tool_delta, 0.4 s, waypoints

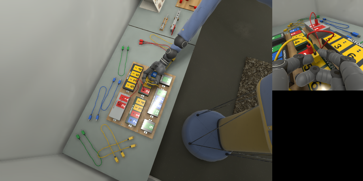R 18 1090 429, -64 49 -59, -58 20 79, 0, tips 0 -21 165, 15 8 175, -15 -26 118. Base. Camera 2005, -5 95 32, 100 5 0

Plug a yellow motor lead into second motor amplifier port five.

R517496490t500502499i500494498m500501500 B500500500
